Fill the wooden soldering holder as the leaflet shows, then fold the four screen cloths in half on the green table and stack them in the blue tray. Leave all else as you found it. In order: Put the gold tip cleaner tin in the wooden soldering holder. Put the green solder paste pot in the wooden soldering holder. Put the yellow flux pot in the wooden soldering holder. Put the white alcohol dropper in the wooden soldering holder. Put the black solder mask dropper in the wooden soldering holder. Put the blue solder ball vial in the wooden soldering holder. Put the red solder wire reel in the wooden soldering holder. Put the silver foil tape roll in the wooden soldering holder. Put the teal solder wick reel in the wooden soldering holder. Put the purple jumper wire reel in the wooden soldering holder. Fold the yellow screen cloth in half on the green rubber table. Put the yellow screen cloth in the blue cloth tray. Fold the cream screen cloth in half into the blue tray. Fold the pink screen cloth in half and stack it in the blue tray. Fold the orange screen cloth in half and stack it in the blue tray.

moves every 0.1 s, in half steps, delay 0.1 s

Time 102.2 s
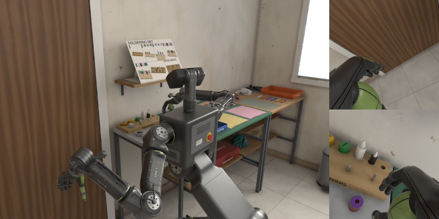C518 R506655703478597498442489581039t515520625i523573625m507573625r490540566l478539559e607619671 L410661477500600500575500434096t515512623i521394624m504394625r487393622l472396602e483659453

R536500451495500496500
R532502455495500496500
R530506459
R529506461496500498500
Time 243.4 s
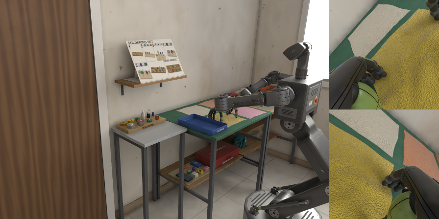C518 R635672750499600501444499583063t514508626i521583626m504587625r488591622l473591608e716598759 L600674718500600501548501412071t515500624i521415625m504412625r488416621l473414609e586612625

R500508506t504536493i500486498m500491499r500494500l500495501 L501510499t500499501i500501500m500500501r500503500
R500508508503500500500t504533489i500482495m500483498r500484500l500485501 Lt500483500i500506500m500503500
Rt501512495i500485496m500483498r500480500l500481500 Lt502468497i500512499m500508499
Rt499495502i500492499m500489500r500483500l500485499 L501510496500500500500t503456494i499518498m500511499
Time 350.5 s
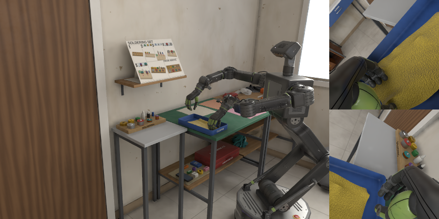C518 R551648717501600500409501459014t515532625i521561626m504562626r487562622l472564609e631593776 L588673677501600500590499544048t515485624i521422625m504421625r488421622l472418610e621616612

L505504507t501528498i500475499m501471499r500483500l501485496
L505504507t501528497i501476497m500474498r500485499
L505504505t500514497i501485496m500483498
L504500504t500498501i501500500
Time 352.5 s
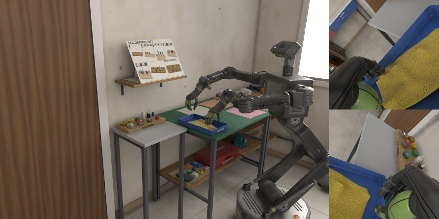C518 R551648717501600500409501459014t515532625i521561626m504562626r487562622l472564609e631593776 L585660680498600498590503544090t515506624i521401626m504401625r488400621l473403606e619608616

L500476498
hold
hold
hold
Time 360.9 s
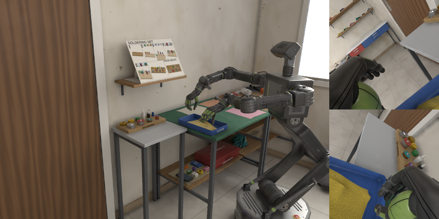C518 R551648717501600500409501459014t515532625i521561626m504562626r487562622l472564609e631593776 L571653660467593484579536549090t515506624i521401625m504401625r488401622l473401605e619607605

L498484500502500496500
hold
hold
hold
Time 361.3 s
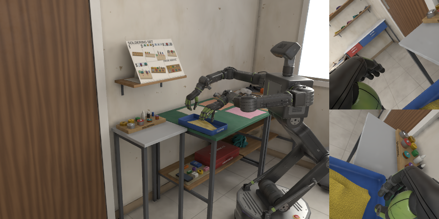C518 R551648717501600500409501459014t515532625i521561626m504562626r487562622l472564609e631593776 L570651660469594485580534550090t515506624i521401625m504401625r488401622l473401605e619606605

L508502503500502498500t500488500i500513500m500511500r500512500l500510504
L513504510500504496500m500512500
L518508514500506496500t500490500i500512500m500511500r500512500l500511502
L524510519501506494500t500490500i500511500m500512500r500512500l500510500
L526512519503508492500t500490500i500505500m500510500r500505500l500505499e501504512
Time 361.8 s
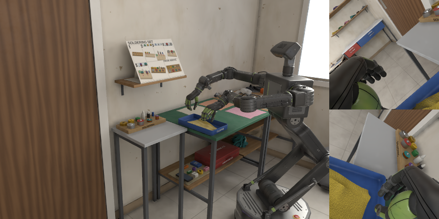C518 R551648717501600500409501459014t515532625i521561626m504562626r487562622l472564609e631593776 L573653663471595486582532547064t515493625i521415625m504414626r488415622l473415610e619607606

L524510519503508492500i500505500m500505500r500505500l500503500e501502510
L524510519503508492500t500497500i500503500m500503500e501504510
L524512519501508492500t500501500i500501500e501508512
L522512519501508492500t500494499i500504499m500503499e501510510
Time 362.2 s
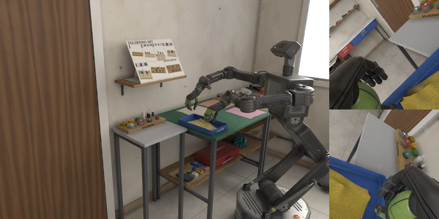C518 R551648717501600500409501459014t515532625i521561626m504562626r487562622l472564609e631593776 L578655668476597489587526543048t515485625i521422625m504422626r488421622l473420609e619608607

L520514516503508492500t500497500i500502500m500501500e501510508
L517516510503508494500t499500500i500500501m500499500e502510504
L511520505502506496500i500499500m500499500e502512500
L510522503502504496500i500499500e502512500
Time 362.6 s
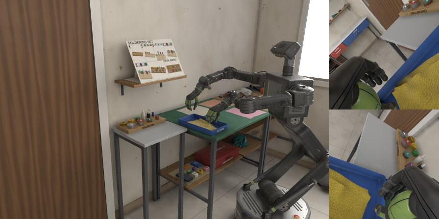C518 R551648717501600500409501459014t515532625i521561626m504562626r487562622l472564609e631593776 L582659671481598492590521538045t515483625i521423626m504423625r488422622l473420609e619610608

L509520505503504494500
L509520505503506494500
L509520505500506496500e504522496
L508520503500504498500e506528499
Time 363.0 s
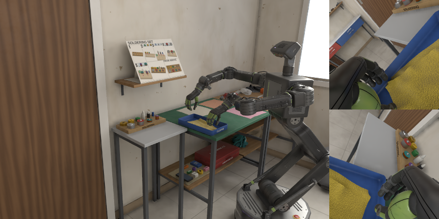C518 R551648717501600500409501459014t515532625i521561626m504562626r487562622l472564609e631593776 L584664673484599494592517535046t515484624i521422625m504423625r488422622l473420609e620614608

L506516501e506526499
L502516498e506522501
L502516498e504514502
L502514498
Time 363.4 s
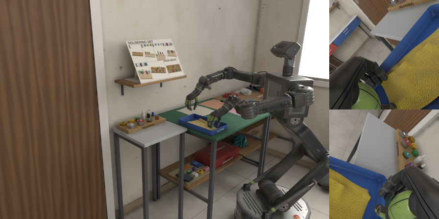C518 R551648717501600500409501459014t515532625i521561626m504562626r487562622l472564609e631593776 L584669673485599494593516534046t515484624i521422625m504423625r488422622l473420609e621618608

L502514500
L502510500
L502506498e506518501
L502504498e508524499
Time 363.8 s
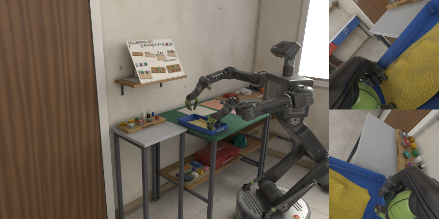C518 R551648717501600500409501459014t515532625i521561626m504562626r487562622l472564609e631593776 L584672673485599494593516534046t515484624i521422625m504423625r488422622l473420609e622621608

L502504498t501500500e506518501
L504504500e504510502
L507504505500500500500t501501500
L515504512
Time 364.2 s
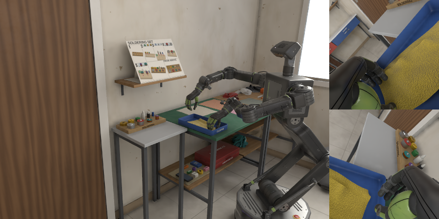C518 R552648717501600500409501459014t515532625i521561626m504562626r487562622l472564609e631593776 L585672674485599495593516534044t514482624i521422625m504423625r488422622l473420609e623623608

L520502516t501503500
L524502521
L523502523t501505501
L522502519
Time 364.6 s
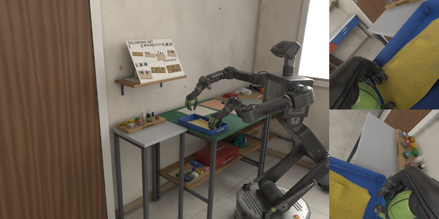C518 R551648717501600500409501459014t515532625i521561626m504562626r487562622l472564609e631593776 L589672678485599495593516534043t515481624i521422625m504423625r488422622l473420609e623624612

L520502518t501506501
L514502514
L511504509t502506501
L507502505
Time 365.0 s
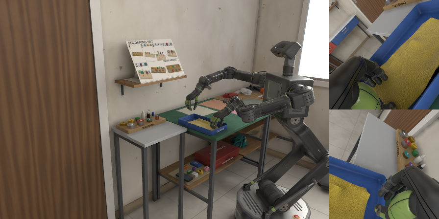C518 R551648717501600500409501459014t515532625i521561626m504562626r487562622l472564609e631593776 L592672681485599495593516534045t515482624i521422625m504423625r488422622l473420609e624625615

L506500503t502506501
L506492501
L504480500t501505500
L496460498t500502500e490472501
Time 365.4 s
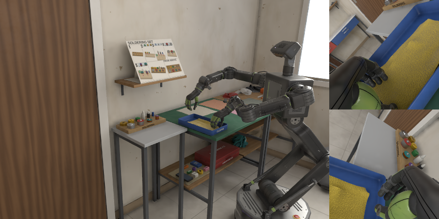C518 R551648717501600500409501459014t515532625i521561626m504562626r487562622l472564609e631593776 L592670682485599495593516534050t516488625i521422625m504423625r488422622l473420609e624624616

L490442497t499497499e484452500
L484430496t499496499e486452500
L482428496e486444498
L483434494e486436498
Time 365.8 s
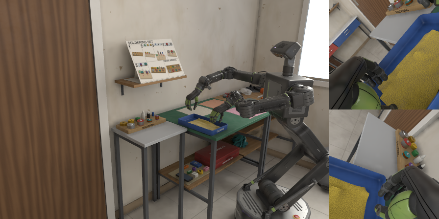C518 R551648717501600500409501459014t515532625i521561626m504562626r487562622l472564609e631593776 L589658682485599495593516534047t516485624i521422625m504423625r488422622l473420609e620614616

L487446494e490442501
L494468497e496468504
Le500492504
L502498498
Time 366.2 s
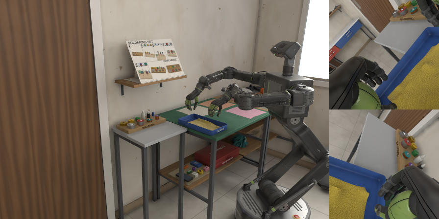C518 R551648717501600500409501459014t515532625i521561626m504562626r487562622l472564609e631593776 L587649681485599495593516534047t515484624i521422625m504423625r488422622l473420609e619606615

hold
hold
B501500495
B502501486
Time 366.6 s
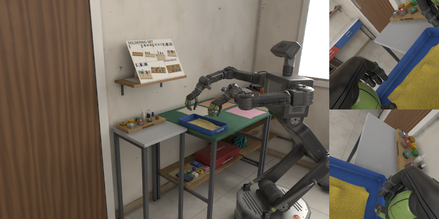C518 R552648717501600500409501460014t515532625i521561626m504562626r487562622l472564609e632593776 L586649682485599495593516533047t515484624i521422625m504423625r488422622l473420609e619606616

B503501475
B504501465
B505502456
B506502447
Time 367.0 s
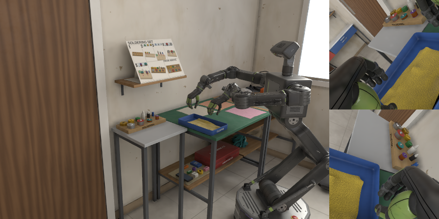C518 R557648734501600500404501471014t515532625i521561626m504562626r487562622l472564609e642593782 L587650694484599496596516522047t515484624i521422625m504423625r488422622l473420609e613606623

B508502440
B509502433
B509503428
B509503423
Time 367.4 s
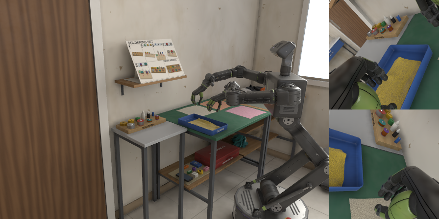C518 R568648757501600500401501488014t515532625i521561626m504562626r487562622l472564609e662593790 L591650713484599499599516505047t515484624i521422625m504423625r488422622l473420609e603606640

B509503422
B510502420
B510502420
B510503421
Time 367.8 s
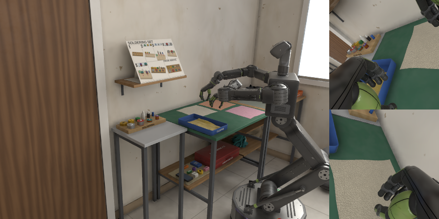C518 R591648785501600499401501512014t515532625i521561626m504562626r487562622l472564609e690593794 L602649736484599503597516481047t515484624i521422625m504423625r488422622l473420609e596606663

B509503425
B509503428
B508502433
B507502440
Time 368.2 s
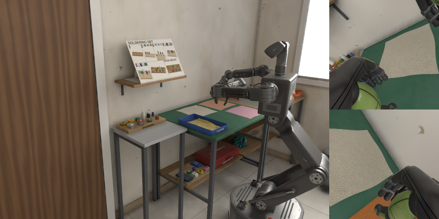C518 R615648804501600499406501534014t515532625i521561626m504562626r487562622l472564609e714593792 L616649754485599506590516460047t515484624i521422625m504423625r488422622l473420609e594606684

B507502447
B506502456
B504501465
B503501475
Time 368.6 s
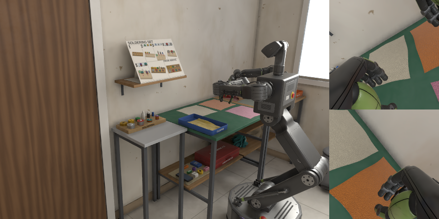C518 R634648815501600499412501547014t515532625i521561626m504562626r487562622l472564609e730593788 L628650765486599509584516447047t515484624i521422625m504423625r488422622l473420609e596606698

B502501485
hold
hold
hold
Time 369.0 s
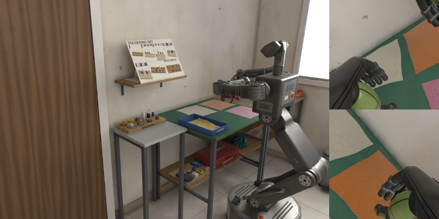C518 R637648815501600499413501549014t515532625i521561626m504562626r487562622l472564609e732593787 L629649766486599509583516446047t515484624i521422625m504423625r488422622l473420609e596606700

hold
R489500495499504499500t500498500i500502500m500502500r500502500l500501500 L483500498499504499500t500502500i500497500m500497500r500498500l500497500
R474504489499508499500t500487500i500514500m500513500r500510500l500513500 L462504497496508496500t500514500i500485500m500485500r500486500l499486498
R460508484498514496500t500475500i500525500m500523500r500523500l498523500 L439506497494510494500t500516500i500484500m500484500r500484500l500485497
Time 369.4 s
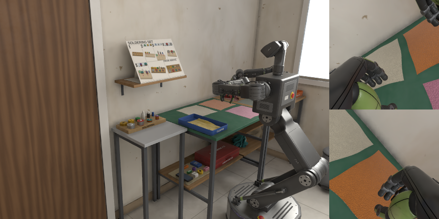C518 R633649814501600498415502552031t515524625i521570626m504570626r487569622l472573610e729593788 L624650766489599507581514443064t515492624i521413626m504413625r488413622l472410609e593606698

R451510481497518494500t500471500i500528500m500527500r500529500l498527498 L428508498493512493500m500488500
R449510481496518496500i500519499m500520499l501517497 L422510498493514493500l500497499
R451510481497518497500 L422510498493514493500
R451508481497518497500l502502499 L425510498493514493500
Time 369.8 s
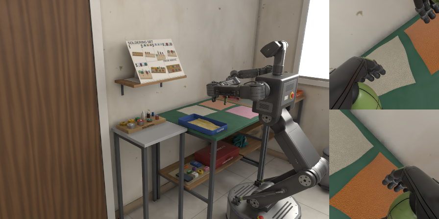C518 R623652811504600495422506562079t515500625i521594625m504594625r487594622l472595607e717593789 L609653766494600503576507435080t515500624i521406626m504406625r488405622l472404607e582607689

R450508483498518496500 L425508498493514493500e461494457
R450510483497518494500 L424508499493514493500
R450512480496518496500 L421508499493514493500
R450512480497518497500 L422512498493514493500
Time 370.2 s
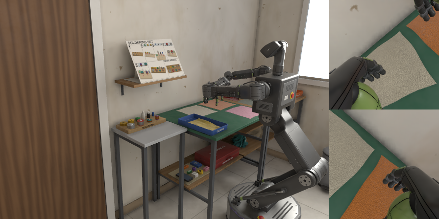C518 R613654807506599491431511572080t515499625i521594625m504595625r487594622l473593608e703593787 L593655766499600497568499427080t515501624i521406626m504406625r488405622l472405607e574606680

R449510481498518496500 L424510496493514493500
R450508483497516494500l499503499 L425510498493514493500
R450508483496516496500 L424508499493514493500
R450510483497518497500 L424510499493514493500
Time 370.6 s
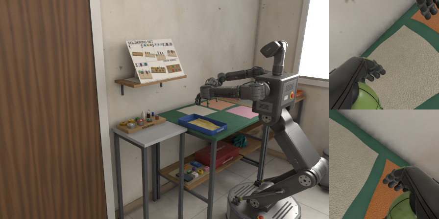C518 R601657804508599487441516580080t515499625i521594625m504595625r487594622l472595607e689595783 L576658766504600491560491420080t515501624i521406626m504406625r488405622l472405607e571607675

R452512484497518497500 L425510498493514493500
R454514484497516497500 L425510498493516493500
R463514487498514496500 L426510499493514493500
R476518491 L441516499494510494500
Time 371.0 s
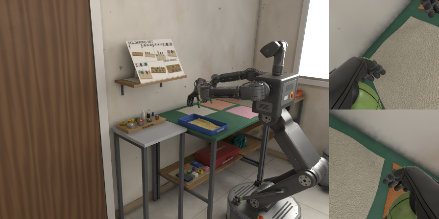C518 R592660801510598483452519586080t515499625i521594625m504595625r487594622l472596607e676597777 L560661766509598485550483415080t515501624i521406626m504406625r488405622l472405607e571607675

R487520496 L458520501497508497500
R494520500 L473526502
R496520502 L483526503
R496518499 L490522502
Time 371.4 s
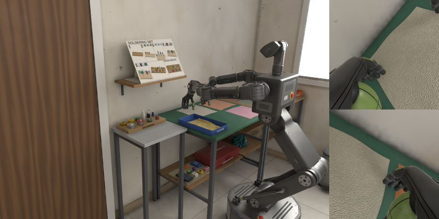C518 R589666801510598483453519586080t515499625i521594625m504595625r487594622l472596607e672600774 L552667766510598483547481414080t515501624i521406626m504406625r488405622l472405607e574610678

R496510499 L493514499
L499506499
hold
hold
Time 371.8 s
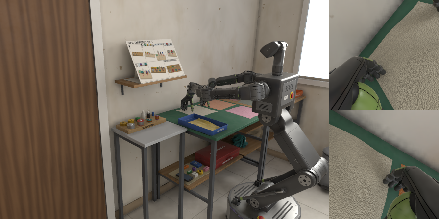C518 R588667800510598483453519586080t515499625i521594625m504595625r487594622l472596607e671601774 L551669766510598484547481414080t515501624i521406626m504406625r488405622l472405607e574611679

hold
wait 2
R504498498 L501496499
hold
hold
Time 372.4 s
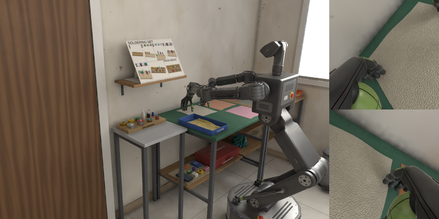C518 R588667801510598483453519586080t515499625i521594625m504595625r487594622l472596607e671601774 L551669767509598484547481414080t515501624i521406626m504406625r488405622l472405607e574611679

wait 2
R503504497 L503504497
R501510496 L503510497
R500512494 L503512497
R500510494 L503510497
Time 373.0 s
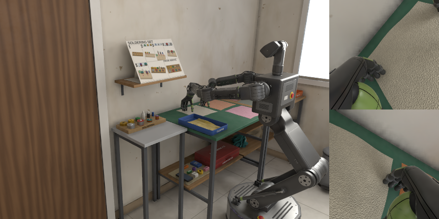C518 R588669800510598483453519586080t515499625i521594625m504595625r487594622l472596607e671602773 L551671767509598484547481414080t515501624i521406626m504406625r488405622l472405607e575612679

R501508496 L503508497
R503504497 L503504497
L503502497
L501502499
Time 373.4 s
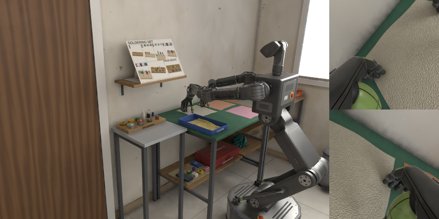C518 R588670800509598484453519586080t515499625i521594625m504594625r487594622l472596607e671603773 L552672766509598484547481414080t515501624i521406626m504406625r488405622l472405607e575612679

L501502499
Rm500500501 L503502497
L503504497
Ri500500501
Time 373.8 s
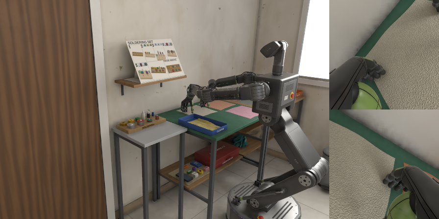C518 R588670800509598484453518586080t515499625i521594625m504594625r487594622l472596607e671603773 L552673766509598484547482414080t515501624i521406626m504406625r488405622l472405607e575613679

R503504497
hold
hold
Ri500501499 L503502497
R506504494 L506502494
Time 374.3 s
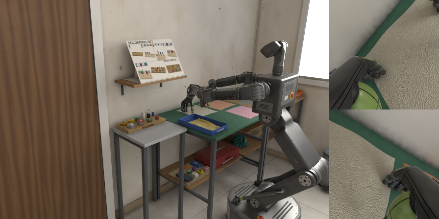C518 R588670800509598484453518586080t515499625i521593626m504594625r487594622l472596607e671603773 L552673766509598484547482414080t515501624i521406626m504406625r488405622l472405607e575613679

R510502490 L507502490
R512502487 L510502487
R515500484 L515502484
R517500483 L517502483m501504501
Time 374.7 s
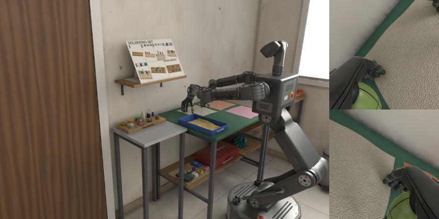C518 R589670799509598485452518586082t515499625i521594625m504598625r487594622l472596607e673602775 L553673765509598485547482414082t515501624i521406625m504402625r488405622l472405607e573613676

R517500483m500495501 L515500481m501505501
R515500484m500495500 L515500481m501506501
R515498484m499495500 L514500483
R512498487m499495500 L512500487m500505500
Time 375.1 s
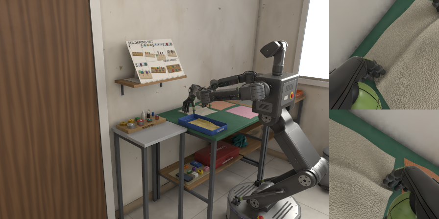C518 R592670795509598484453519586080t515499625i521594625m504594625r487594622l472596607e676601777 L556672762509598484547482414081t515501624i521406625m504404626r488405622l472405607e571614672

R508498491 L510500490
R506498494
hold
Rm501500500
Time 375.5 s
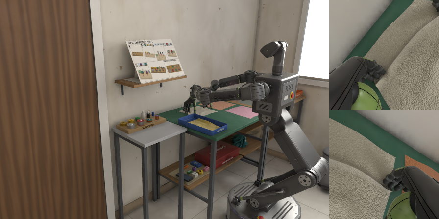C518 R593670794510598484453519586079t515499625i521594625m504592626r487594622l472596607e677601777 L556673761509598484547482414080t515501624i521406625m504407625r488405622l472405607e570614671

Rm500501500
Rt500504500i500494500m500494500r500495500l500496502 Lt500493500i500505500m500506500r500504500l500504502
R500496500502500504500m500495500 L500498500501500501500m500505500
R499496501506500506500t500504500i500494500m500495500r500495500l500496502 L499496501504500504500t500494500i500505500m500505500r500505500l500504501
R497494506507498504500t500504500i500494500m500495500r500495500l500495501 L496494504507498504500t500494500i500505500m500505500r500505500l500507501
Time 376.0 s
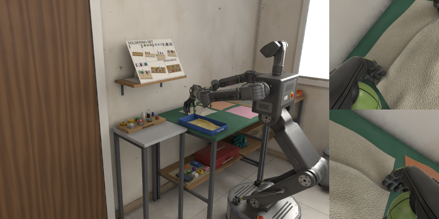C518 R593670795508599485452517586070t515503625i521588625m504587626r487589622l472592608e677601778 L556673761508599485547483414068t515494624i521411625m504412625r488410622l472409609e570614671

R496496507507498504500i500494500m500495500r500495500 L493494507507498504500t500494500i500505500m500505500r500505500l500507501
R496498510507498504500t500504500i500494500m500495500r500495500l500497500 L492498509507498504500t500495500i500505500m500505500r500505500l500506500
R497500509507496504500t500504500i500495501m500495500r500495500l500500499 L492500512507498504500t500495500i500505500m500505500r500505500l500505500
R496502510506496506500i500495501m500495500r500495500l499502499 L492500512509498505500t500496500i500505500m500505500r500505500l500505500
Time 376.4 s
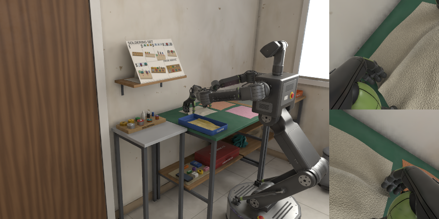C518 R592670797505599491450511586058t515508625i521581625m504581626r487583622l473583611e678601778 L554673764505599490549489414055t515488624i521417625m504418625r488416622l472418609e570615671

R495502509507498507500t500504500i500495500m500495500r500495500l499503498 L493498510509498505500t500496500i500505500m500505500r500505500l500505500
R496500507509498505500t500504500i500494500m500495500r500495500l499503498 L495500509507498504500t500496500i500505500m500505500r500505500l500505500
R497500506507498504500t500504500i500493500m500494500r500495500l499503498 L495500509507500504500i500505500m500505500r500505500l500505500
R497500506507498504500t500504500i500494500m500494500r500495500l499508498 L496500507507500504500t500496500i500505500m500505500r500505500l500505500
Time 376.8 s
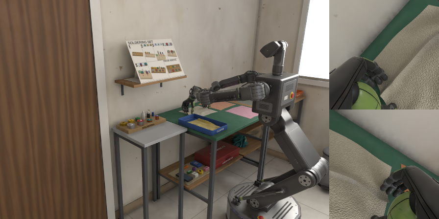C518 R590670799502600496448504585047t515512625i521573626m504574626r487576622l473582611e678602778 L552673766502600496550495414044t515483624i521423625m504424625r488423622l472424609e571616671

R499500504507498504500t500505500i500493500m500494500r500495500 L496500504507498504500i500505500m500505500r500505500l500505500
R500500500507500504500t500505500i500493500m500494500r500495500 L499498501507500504500t500496500i500505500m500505500r500505500l500505500
R501500499507500504500t500505500i500493500m500494500r500494500 L501498499507500504500t499497500i500505500m500505500r500505500l500505500
Rt500505500i500493500m500494500r500495500 Lt499496500i500505500m500505500r500505500l501505500
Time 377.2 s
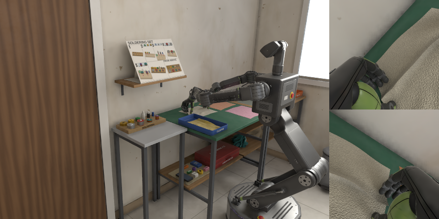C518 R589671800499600501448498585033t515518625i521565626m504566626r487570622l472590609e678602778 L551673767499600501551501414033t515479624i521430625m504431625r488429622l472431609e570617669

Rt500505500i500493500m500494500r500494500 L503500497501500501500t500496500i500505500m499505500r500505500l501505500
R501500499t500505500i500493500m500494500r500494500 L501500499t500496500i500505500m499505500r500505500l500505500
R501502499t500506500i500493500m500494500r500494500 L501502499t500496500i500505500m500505500r500505500l500505500
Rt500506500i500493500m500494500r500494500 Lt500496500i500505500m500505500r500505500l500505500
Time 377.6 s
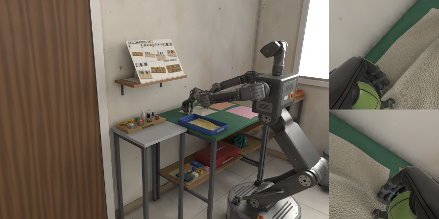C518 R589671800498600502448498585018t515524625i521556626m504558626r487562622l472590609e678602778 L551674767499600502551502414022t515474624i521436626m504437625r488436622l472438609e570617669

Rt500506500i500492499m500494500r500494500 Lt500496500i500506500m500505500r500505500l500505500
Rt500506500i500492498m500494500r500494500 Lt500496500i500506500m500505500r500505500l500505500
Rt500505499m500494499r500494500 Lt500495500i500506500m500506500r500505500l500505500
Rt500506499m500494499r500494500 Lt500495500i500506500m500506500r500506500l500505500
